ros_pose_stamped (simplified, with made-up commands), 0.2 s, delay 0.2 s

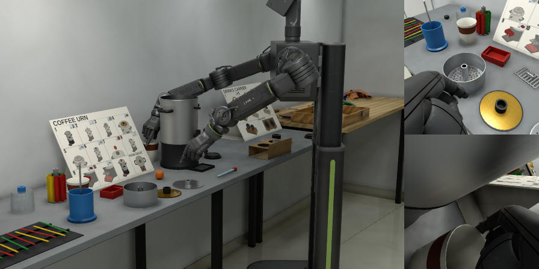R 657 -129 88, 25 -6 -97, 25 97 0, 60, tips 13 -10 103, 13 88 104, 6 36 62, -8 34 55, -18 33 50. L 441 402 151, 15 -54 -83, -85 -50 18, 61, tips 13 11 103, 13 -89 104, 5 -37 62, -8 -34 55, -18 -33 50. Base. Camera 362 2388 641, 3 -98 -20, -100 -3 0
right_pose: {position: {x: 0.6573, y: -0.1289, z: 0.0878}, orientation: {x: 0.125, y: 0.984, z: -0.015, w: 0.127}}
right_gripper: {position: 0.0598}
right_thumb: {thumb_x: 0.0126, thumb_y: -0.0104, thumb_z: 0.1032}
right_index: {index_x: 0.0127, index_y: 0.0876, index_z: 0.1043}
right_middle: {middle_x: 0.0056, middle_y: 0.0364, middle_z: 0.0622}
right_ring: {ring_x: -0.0084, ring_y: 0.0338, ring_z: 0.0552}
right_little: {little_x: -0.0180, little_y: 0.0326, little_z: 0.0500}
left_pose: {position: {x: 0.4415, y: 0.4023, z: 0.1513}, orientation: {x: 0.841, y: -0.454, z: 0.203, w: 0.214}}
left_gripper: {position: 0.0613}
left_thumb: {thumb_x: 0.0128, thumb_y: 0.0109, thumb_z: 0.1030}
left_index: {index_x: 0.0125, index_y: -0.0891, index_z: 0.1038}
left_middle: {middle_x: 0.0049, middle_y: -0.0369, middle_z: 0.0621}
left_ring: {ring_x: -0.0083, ring_y: -0.0338, ring_z: 0.0555}
left_little: {little_x: -0.0176, little_y: -0.0326, little_z: 0.0500}
base: {forward: 0.0000, left: 0.0000, turn_left: 0.000}

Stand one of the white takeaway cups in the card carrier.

right_pose: {position: {x: 0.6573, y: -0.1290, z: 0.0874}, orientation: {x: 0.125, y: 0.984, z: -0.015, w: 0.127}}
right_gripper: {position: 0.0396}
right_thumb: {thumb_x: 0.0127, thumb_y: 0.0062, thumb_z: 0.1046}
right_index: {index_x: 0.0127, index_y: 0.0750, index_z: 0.1055}
right_middle: {middle_x: 0.0055, middle_y: 0.0364, middle_z: 0.0623}
right_ring: {ring_x: -0.0084, ring_y: 0.0339, ring_z: 0.0554}
right_little: {little_x: -0.0176, little_y: 0.0329, little_z: 0.0492}
left_pose: {position: {x: 0.4414, y: 0.4020, z: 0.1513}, orientation: {x: 0.841, y: -0.454, z: 0.203, w: 0.214}}
left_index: {index_x: 0.0126, index_y: -0.0887, index_z: 0.1043}
left_middle: {middle_x: 0.0049, middle_y: -0.0369, middle_z: 0.0617}
left_little: {little_x: -0.0173, little_y: -0.0327, little_z: 0.0501}
base: {forward: 0.0001, left: 0.0001, turn_left: 0.000}
